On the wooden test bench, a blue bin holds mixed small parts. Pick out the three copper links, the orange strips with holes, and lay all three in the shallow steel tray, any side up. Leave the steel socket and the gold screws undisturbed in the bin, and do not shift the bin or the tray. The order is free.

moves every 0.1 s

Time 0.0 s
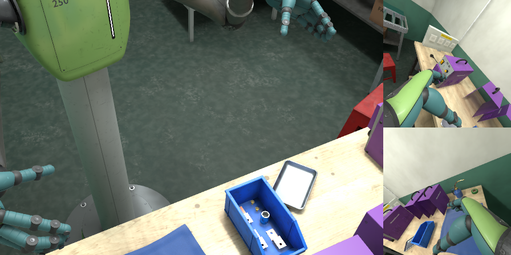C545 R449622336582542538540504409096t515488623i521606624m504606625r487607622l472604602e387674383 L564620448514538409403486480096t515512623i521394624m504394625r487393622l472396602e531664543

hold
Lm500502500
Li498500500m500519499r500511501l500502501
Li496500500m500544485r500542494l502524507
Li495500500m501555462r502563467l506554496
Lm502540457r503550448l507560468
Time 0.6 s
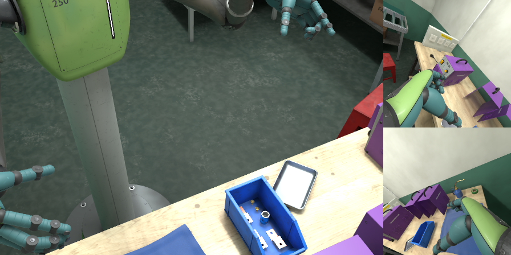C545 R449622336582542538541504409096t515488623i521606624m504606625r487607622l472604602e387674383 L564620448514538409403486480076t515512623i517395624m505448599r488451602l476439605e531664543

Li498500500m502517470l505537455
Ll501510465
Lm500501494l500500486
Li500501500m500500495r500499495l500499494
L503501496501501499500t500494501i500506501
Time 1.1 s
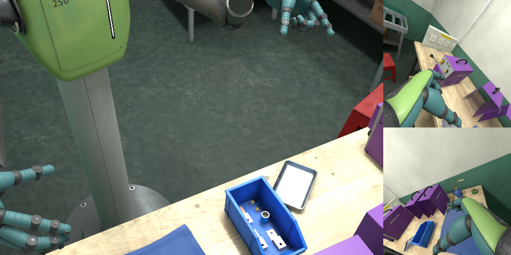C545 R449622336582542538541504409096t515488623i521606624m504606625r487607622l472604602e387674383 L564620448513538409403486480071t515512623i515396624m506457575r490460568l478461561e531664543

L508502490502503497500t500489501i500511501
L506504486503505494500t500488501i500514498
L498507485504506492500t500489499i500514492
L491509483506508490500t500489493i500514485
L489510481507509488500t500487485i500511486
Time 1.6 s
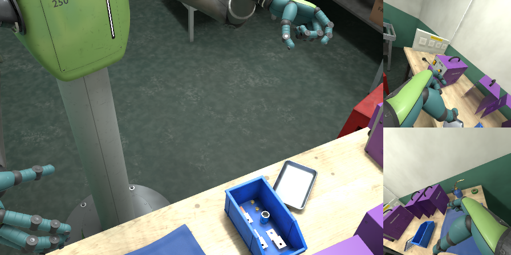C545 R449622336582542538541504409096t515488623i521606624m504606625r487607622l472604602e387674383 L564624440509545411400502491039t515492620i516420613m506457574r490460566l479461560e532662543

L489511480507509488500t500490484i501510491
L490511479507510488500t501491489i501508497
L493511478507510488500t501490495i500503499e506492500
L494510477507510488500t500496500i500501500
L494510477507510488500t500497499i501506498m500500499r500500499l500500499
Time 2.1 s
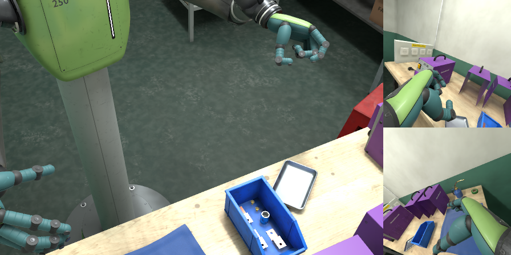C545 R449622336582542538540504409096t515488623i521606624m504606625r487607622l472604602e387674383 L559630428504555417404525512021t516479607i517428608m506457574r490460566l479461560e535659542

L495510477507510488500t500501500i500502500m500499500r499500500l501500500
L494511477507510487500t501498499m500500501r499500500
L494511477507510487500t500498499i500502500m499500500r500500499
L494511476507510488500t500493498i501507497m500500497r500500497l500500498
L494511476507510488500t500499500i500499500m501500500r501500500l500501500
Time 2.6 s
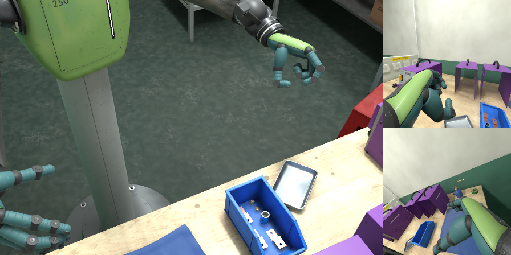C545 R449622336582542538540504409096t515488623i521606624m504606625r487607622l472604602e387674383 L556637415503566425416543534014t517474605i518435606m506456572r490460564l479461558e539657536

L494511476507510488500m500500501r500500501l500500501
L493511476507510489500m500500502
L493511476508510489500
L493511475508511488500
L494511474508511489500
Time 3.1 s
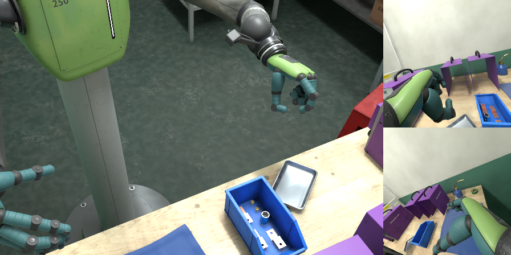C545 R449622336582542538540504409096t515488623i521606624m504606625r487607622l472604602e387674383 L552643401505576435436553556018t517476606i517430607m506456574r490460566l479461560e543655526

L494512475508510489500
L493513473509510489500
L492514472509510490500
L492515470510510491500
L491516468511510492500
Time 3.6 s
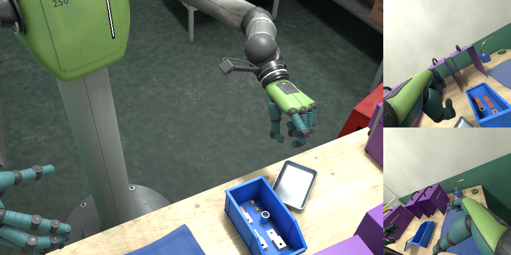C545 R449622336582542538540504409096t515488623i521606624m504606625r487607622l472604602e387674383 L548652386509585448459551576018t517476606i517430607m506456574r490460566l479461560e546653512

L492517467513509495500
L492519464515507498500e501488456
L492519465515505501500e498488455
L492518468514503504500e494490456
L493516473513501505500
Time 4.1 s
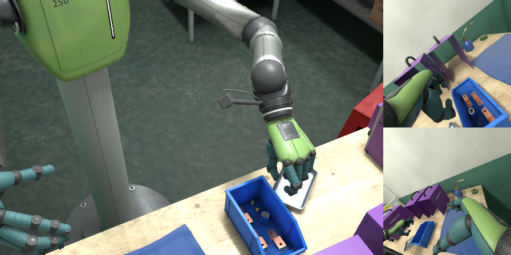C545 R449622336582542538540504409096t515488623i521606624m504606625r487607622l472604602e387674383 L544662369503596472468527591018t517476606i517430607m506456574r490460566l479461560e546647488

L494513478511500505500
L496510483508500504500
L498507488506500503500
L499504493
L499502498501500500500
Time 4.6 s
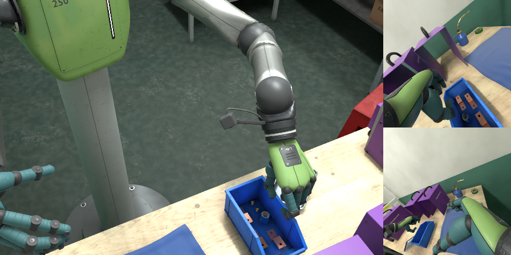C545 R449622336582542538540504409096t515488623i521606624m504606625r487607622l472604602e387674383 L542667362498599484467514593018t517476606i517430607m506456574r490460566l479461560e542644475

hold
hold
L500501499
L497508496
L494516492501500499500
L492521491501500498500
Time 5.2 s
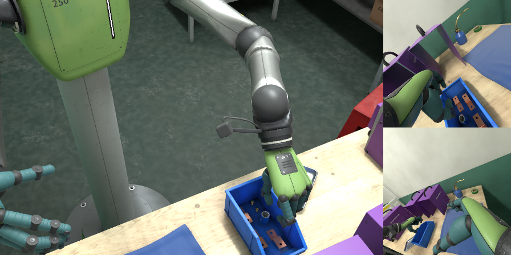C545 R449622336582542538540504409096t515488623i521606624m504606625r487607622l472604602e387674383 L540671360499599485468514594018t517476606i517430607m506456574r490460566l479461560e541645474

L493523492
L494524492500500499500
L494525493500500498500
L495527494500500498500
L496527495
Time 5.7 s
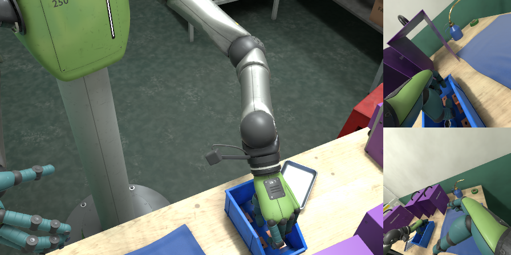C545 R449622336582542538541504409096t515488623i521606624m504606625r487607622l472604602e387674383 L537684356502599486468514594018t517476606i517430607m506456574r490460566l479461560e536651471

L498523497500499499500
L499518499500499498500
L499512500e499501500
L500509500501500500500
L501506500503500501500
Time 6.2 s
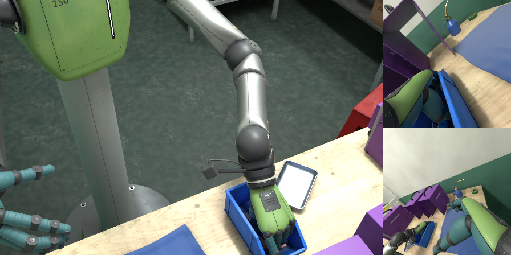C545 R449622336582542538541504409096t515488623i521606624m504606625r487607622l472604602e387674383 L537694356503599487468513594018t517476606i517430607m506456574r490460566l479461560e534653471

L499505500504500501500t500498500i500502500
L500504501506500502500m500500499l500500499
L500504501508500503500m499500500
L499502501506500503500i500501500m500500499
Lt501497499i501503499m500500497r500500497l501500498
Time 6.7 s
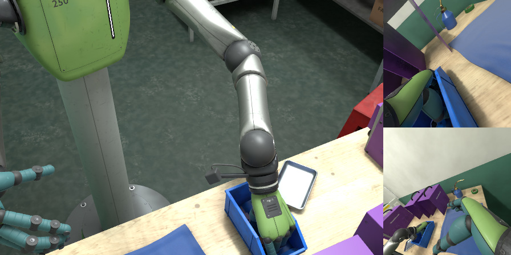C545 R449622336582542538540504409096t515488623i521606624m504606625r487607622l472604602e387674383 L536695357499600498467502594014t517473606i517432607m506457573r490460566l478461559e533651467

Li501504499l501500497
Lt500497500m500500497r500500497
Lt500497500m500500497r500500497l501500498
Li500503500m500500497r500500497l500500498
Li500503499m500500497r500500497l500500498
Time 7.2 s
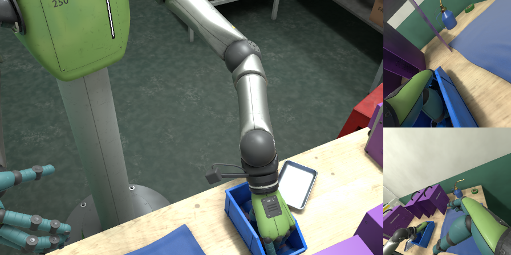C545 R449622336582542538541504409096t515488623i521606624m504606625r487607622l472604602e387674383 L536695357499600497467502594012t517472606i518434607m506456568r490460561l479461555e533651466

Lt500497499i500504499m500500497r500499497l500499498
Lm500500497
Lt501496499m500499498l500499498
hold
L500497500r500499499l500499499
L500492500499501500500
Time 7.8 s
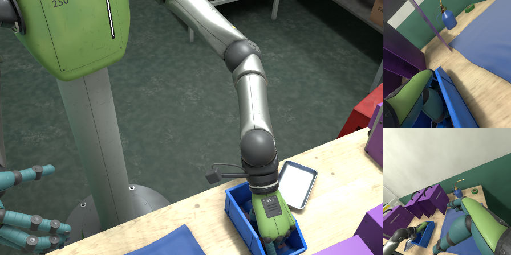C545 R449622336582542538541504409096t515488623i521606624m504606625r487607622l472604602e387674383 L536695357499600498467502594012t517472606i517434607m506455565r490459558l478459552e533651466

L500489499
L500487500
L500483500
L500479500
L500475499
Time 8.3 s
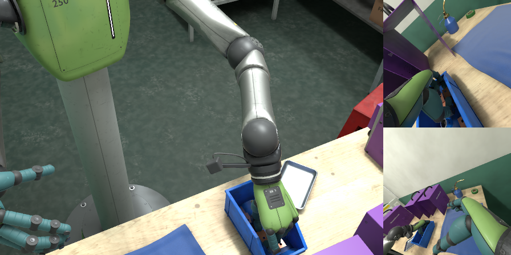C545 R449622336582542538541504409096t515488623i521606624m504606625r487607622l472604602e387674383 L536687357499600497468503595012t518472606i517434607m506455565r490458558l478459552e534648466

L499472499
L499470500
L501469501500501499500
L504472506496503498500
L508476513492505496500
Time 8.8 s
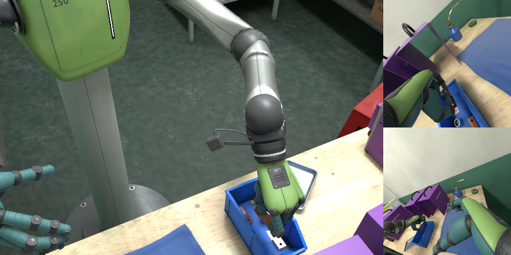C545 R449622336583541538541504409096t515488623i521606624m504606625r487607622l472604602e387674383 L537671357500600494470506595012t518472606i517434607m506455565r490458558l478459552e538643467

L516485525491506494500e521502537
L523493535491506493500
L527503540493505494500
L527510540495505494500
L527516539498505495500
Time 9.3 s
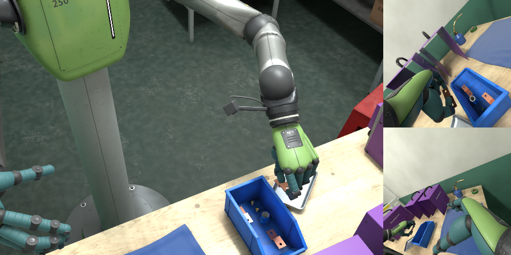C545 R449622336583541538541504409096t515488623i521606624m504606625r487607622l472604602e387674383 L549668375511597479482523596012t518472606i517434607m506455565r490458558l478459552e547646491

L526519537500504498500
L523525532504504502500
L517530525509505505500
L511529515511504506500
L506522508509503506500
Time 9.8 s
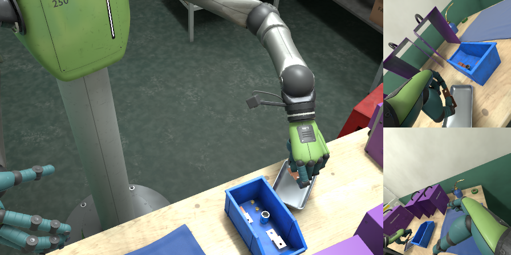C545 R449622336583542538540504409096t515488623i521606624m504606625r487607622l472604602e387674383 L559682391506599488489512599012t518472606i517434607m506455565r490458558l478459552e549646505

L503516504507502505500
L502512502506501504500
L500506501
hold
hold
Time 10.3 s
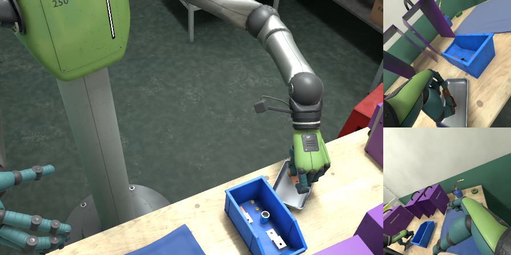C545 R449622336582542538541504409096t515488623i521606624m504606625r487607622l472604602e387674383 L560687392500600496491504600012t518472606i517434607m506455565r490458558l478459552e549646502

Lt499496498r500499499
L501502500
L502508502500501500500
L503513504500502500500e500501503
L502513503e500501503
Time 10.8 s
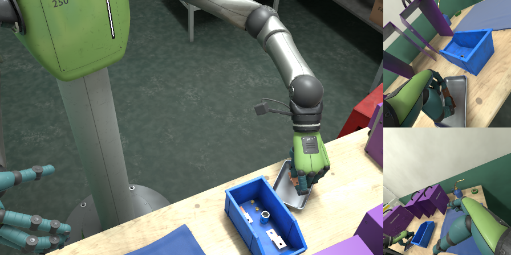C545 R449622336583542538540504409096t515488623i521606624m504606625r487607622l472604602e387674383 L561691393500600497492503600011t516471606i517434607m506455565r490458557l478459552e549646503

L501511501
L500508500
L500505499t500498499
L500503500t500499500i500501500
Lt500501500i500499500
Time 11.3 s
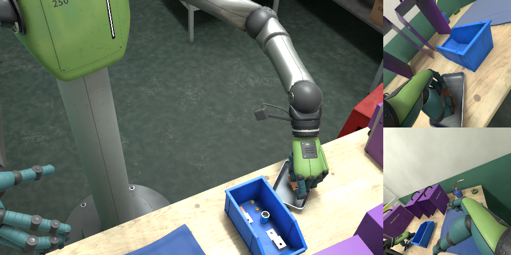C545 R449622336582542538540504409096t515488623i521606624m504606625r487607622l472604602e387674383 L561695393500600496492504600012t516471606i517434608m506455565r490458557l478459552e548647503

Lt500502500i500499500
Lt500502500i500498499
Lt500503500i500498499
Lt499504500i499496500
Lt500503500m500501504r500501502l500501502
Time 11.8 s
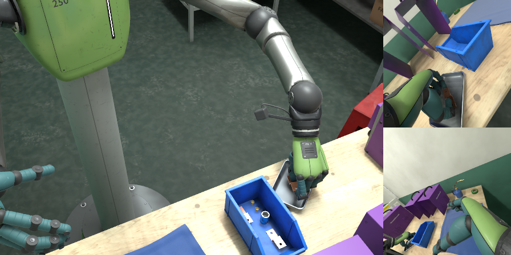C545 R449622336582542538541504409096t515488623i521606624m504606625r487607622l472604602e387674383 L561695393500600496492504600017t516475606i517431607m506455565r490458557l478459552e548648503

Lm500500506r500500504l501503503
Lm500500506r500501503l501502504
Lm500500505r500503504l501502503
Lr500502504l500500502
Lm500500502r500501503l500500502
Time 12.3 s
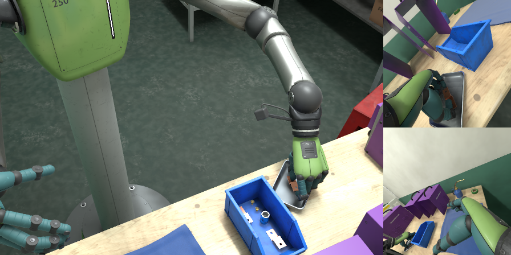C545 R449622336582542538541504409096t515488623i521606624m504606625r487607622l472604602e387674383 L561695393500600496492504600019t516477606i517429608m506456573r491461563l479462557e548647503

Lm500500501r500500502
L500496500r500500502l500500502
L499491500
L500488500
L500485499
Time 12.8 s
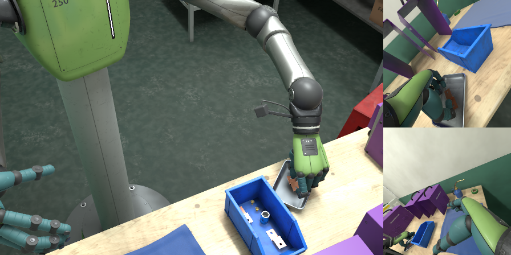C545 R449622336583542538541504409096t515488623i521606624m504606625r487607622l472604602e387674383 L561692394500600496492504600019t516477606i517429608m506456574r490460566l479461559e549646503

L499480498497499498500
L497476498493498496500t500503500i500497500
L495470497490498495500t499509502i499492501
L493464494488497494500t498513510i498487510r500499500
L488463489488496495500t499514515i499484518
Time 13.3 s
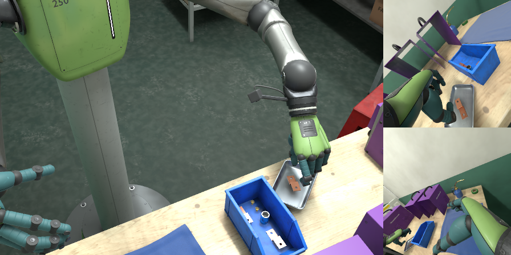C545 R449622336582542538541504409096t515488623i521606624m504606625r487607622l472604602e387674383 L559676391508598482489519598032t515485610i515420611m506456574r490460566l479461559e550644507

L484466484491495497500t500511514
L477471476494495500500t503507508
L473480471498495504500t501502503
L470489468501495507500t500500501
L471495470503495508500t499501500e492499461
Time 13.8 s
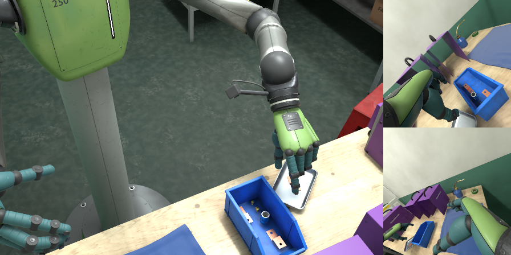C545 R449622336582542538540504409096t515488623i521606624m504606625r487607622l472604602e387674383 L547663377507596475480526594048t516496624i515409626m506456574r491460566l479461559e548646495

L477502477505495507500t499501500
L486507485506495506500
L492510491505496505500
L496509495504498504500
L498505498
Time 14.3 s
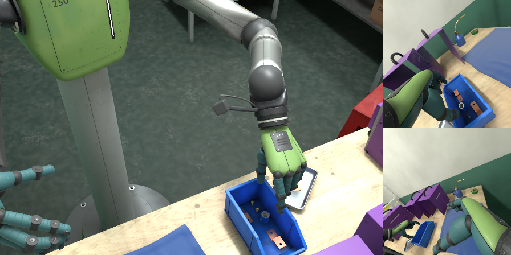C545 R449622336582542538541504409096t515488623i521606624m504606625r487607622l472604602e387674383 L539666370498599484470515594049t515497624i515409626m506456574r491460566l479461559e545645483

L499502499
hold
hold
L495509497502500501500
L489519495503499501500
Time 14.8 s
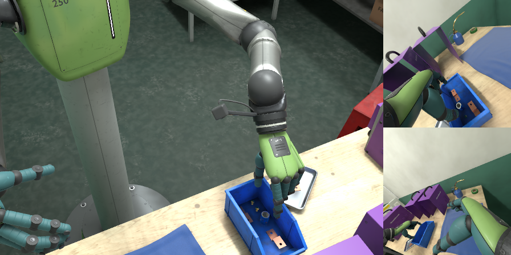C545 R449622336582542538541504409096t515488623i521606624m504606625r487607622l472604602e387674383 L537669369497599486470512594049t515497624i515409626m506456574r491460566l479461559e544646481

L487525493504499501500
L488526494503500502500
L490528495503500502500
L492529496503500501500
L495524497502501501500
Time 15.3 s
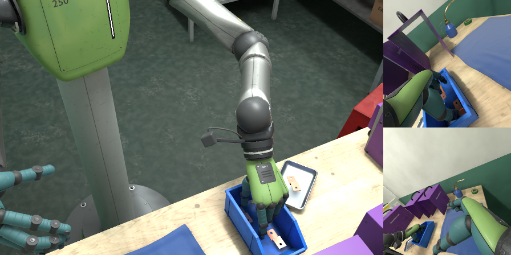C545 R449622336582542538541504409096t515488623i521606624m504606625r487607622l472604602e387674383 L531684366494600492469506595049t515497624i515409626m506456574r491460566l479461559e539651477

L497518498501501501500
L499513500501500500500
L500509500
L500506500500501500500
L500505500
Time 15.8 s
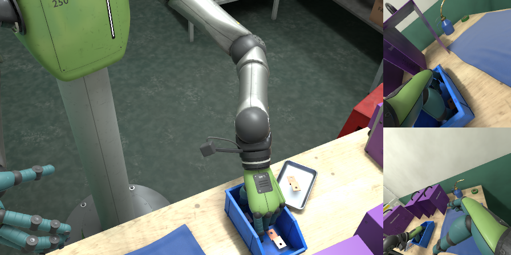C545 R449622336582542538541504409096t515488623i521606624m504606625r487607622l472604602e387674383 L531690366493600493471505596049t515497624i515409626m506456574r491460566l479461559e537654477

L500503500
hold
hold
L502501497499500499500
L504499493498500499500
L504499491497500500500
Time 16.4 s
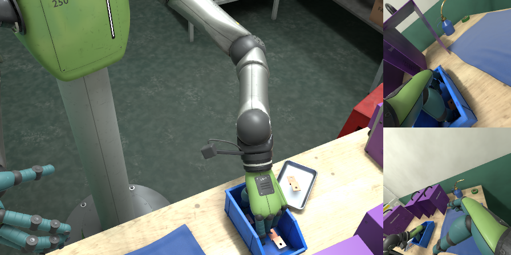C545 R449622336582542538540504409096t515488623i521606624m504606625r487607622l472604602e387674383 L532690364494599492471506595050t515498624i515409626m506456574r491460566l479461559e537653476

L504499491497501500500
L504499491497501499500
L504499491496500499500
L504498492496500500500
L504498492496501500500
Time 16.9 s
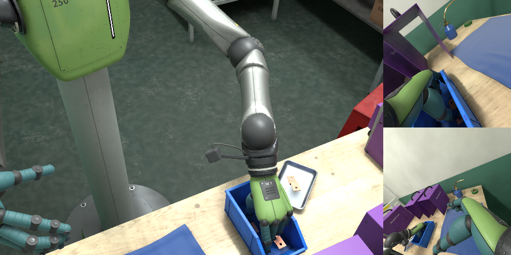C545 R449622336582542538541504409096t515488623i521606624m504606625r487607622l472604602e387674383 L534689359494599486472512595050t515497624i515409626m506456574r491460566l479461559e536654474

L504498491495501499500
L503497492494501498500
L501495496e502497501
L501491499499500500500
L501487500501499501500
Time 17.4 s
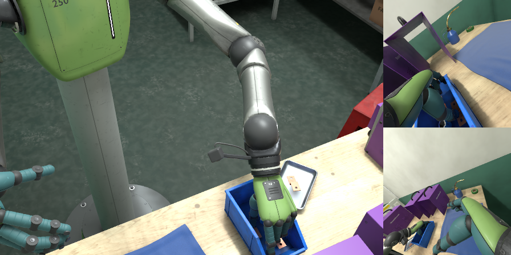C545 R449622336582542538541504409096t515488623i521606624m504606625r487607622l472604602e387674383 L535686356496598480473518595050t515497624i515409626m506456574r491460566l479461559e536653474

L500486502t500499499
L500490503502499500500t500495494i500503496
L501494504502499500500t500495493i500506492
L501496505503499500500t500496493i500505491
L501495507t500495491i500504492
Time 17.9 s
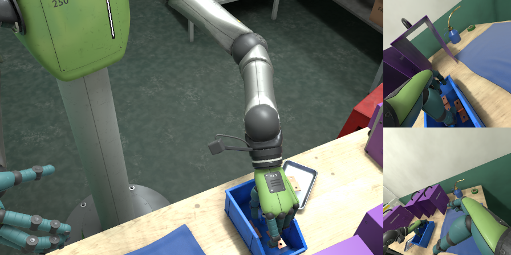C545 R449622336582542538541504409096t515488623i521606624m504606625r487607622l472604602e387674383 L536681359496599484471514595040t515491617i515416617m506456574r491460566l479461559e538650474

L501499508502499501500t500495491i500504492
L501504508503499501500t500495492i500506492
L501504507503500500500t500495495
L501501507502500500500t501495497i501504497
Lt501495499i501503499
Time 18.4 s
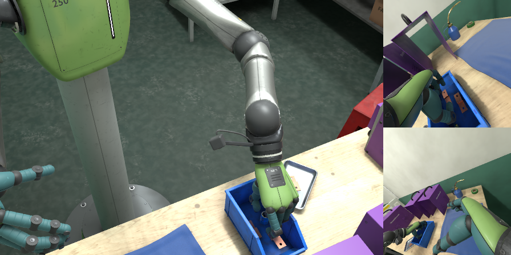C545 R449622336582542538541504409096t515488623i521606624m504606625r487607622l472604602e387674383 L536682363495599488470510595027t516482606i516424608m506456574r491460566l479461559e539650476

L500500501501499500500i500501500
L500501500t500498500i500503499m500500499
Li500502500m500500501
Lm500501500
Lt500497499i500504499m500500498r499500498l500499498
Lt500501500i500501500m500500501r499500500l500499500
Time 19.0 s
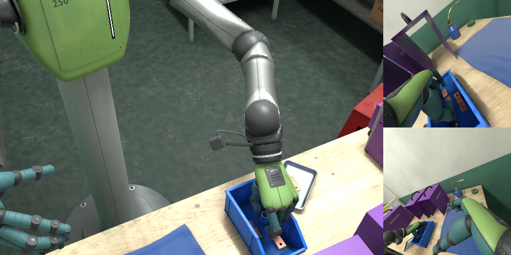C545 R449622336582542538541504409096t515488623i521606624m504606625r487607622l472604602e387674383 L536682363495599489469509595022t516479606i517427607m506457573r490459565l478461559e539650476

L497505497501500499500t500501500i500499500m500500501r500500501l500500501
L493511494502500497500
L494514494503499497500
L497515497503499498500
L500516499503499498500
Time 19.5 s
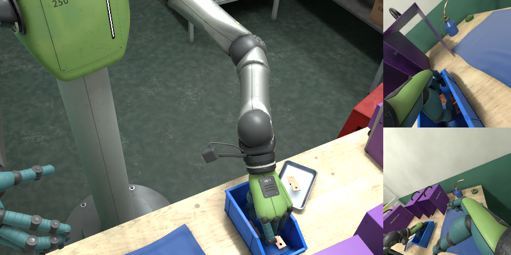C545 R449622336582542538540504409096t515488623i521606624m504606625r487607622l472604602e387674383 L534688361499600493469507595023t516480606i517427607m506457574r490460566l478461560e537651473

L500516499502499498500
L500513499502499499500
L500510500502499500500
L500507500503499500500
L500506500503499501500
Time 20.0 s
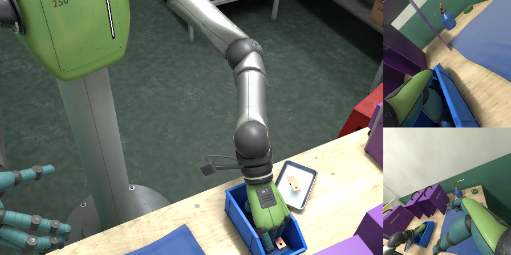C545 R449622336582542538541504409096t515488623i521606624m504606625r487607622l472604602e387674383 L534695361501600497467503594023t516480606i517427607m506457574r490460566l478461560e534653471

hold
hold
hold
Lt501495500i501505500
hold
Li501505500
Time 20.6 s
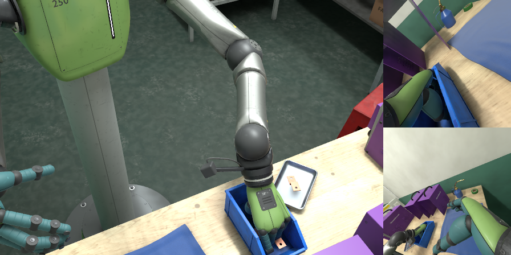C545 R449622336582542538541504409096t515488623i521606624m504606625r487607622l472604602e387674383 L534695361500600499467501594017t517476606i517431607m506457574r490460566l478461560e534653470

Li500505500
Lt500498500i500505500
Li500505500
Lt500497500i500502500
Lt501500500
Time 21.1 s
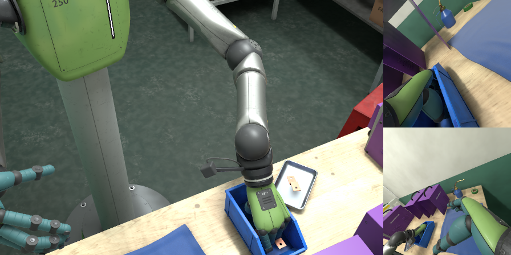C545 R449622336583542538541504409096t515488623i521606624m504606625r487607622l472604602e387674383 L534695361500600499467501594013t517474606i518435608m506457574r490460566l478461560e534653470

Lt500498499i500503498m500500497r500500497l501499498
hold
Lt500496499i501505498m500500497r500500497l501500497
Lm500500497r500500497l500500498
Lt500497499m500500497l500500498
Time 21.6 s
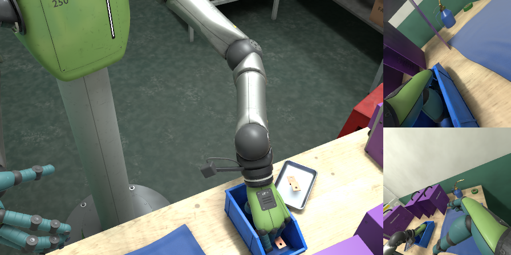C545 R449622336582542538541504409096t515488623i521606624m504606625r487607622l472604602e387674383 L534695361500600499467501594011t517472606i518436607m506457570r490460562l479460556e534653470

Lm500500497r500500497l500500498
hold
L500499500m500500497r500499497l500499498
L500495500499500499500
L500491500
L500488500m500499499r499499499l500499499
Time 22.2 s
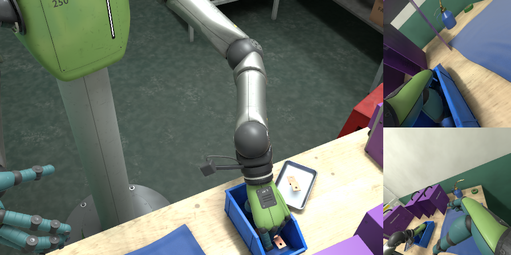C545 R449622336582542538541504409096t515488623i521606624m504606625r487607622l472604602e387674383 L534693361501600498467502594011t517472606i518435608m506457565r490459558l478459553e535652471

L500485500
L500482500
L499477500
L499473500e506486497
L500471500
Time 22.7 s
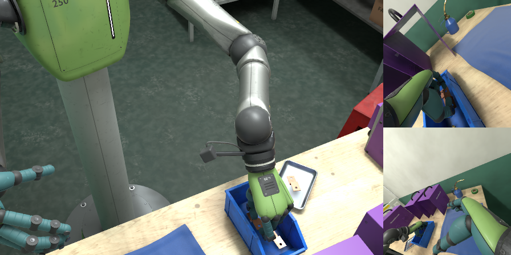C545 R449622336583542538541504409096t515488623i521606624m504606625r487607622l472604602e387674383 L534682361501600498467503594011t518472606i518435608m506456565r490458558l478458553e537647470

L500469500
L501469501497502500500
L503471504493504499500
L508474510490505498500
L512475515487506498500
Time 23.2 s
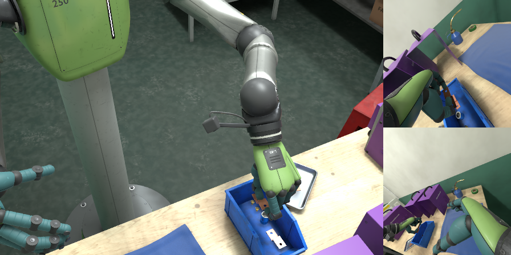C545 R449622336583541538541504409096t515488623i521606624m504606625r487607622l472604602e387674383 L536666363502599488471512595011t518472606i518435608m506456565r490458558l478458553e541643474

L518485522486507498500
L525498529487508497500
L530510534489508497500e513507555
L530519534491508498500e510504553
L526527529496507502500
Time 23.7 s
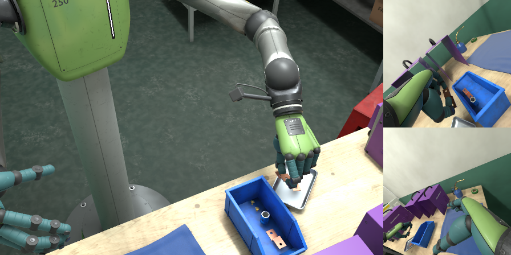C545 R449622336583541538541504409096t515488623i521606624m504606625r487607622l472604602e387674383 L549666378504594466486534593011t518472606i518435608m506456565r490458558l478458553e548647500

L520534522502507506500
L514534514505506507500
L508530508507504508500
L504524504507503507500
L502519502506502505500
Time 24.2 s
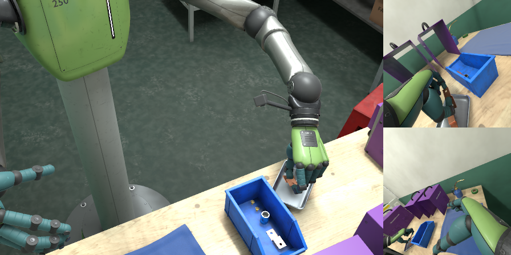C545 R449622336583542538540504409096t515488623i521606624m504606625r487607622l472604602e387674383 L556683386488596474492525597011t518472606i518435608m506456565r490458558l478458553e548648505

L501511501504501503500
L501504501
hold
hold
hold
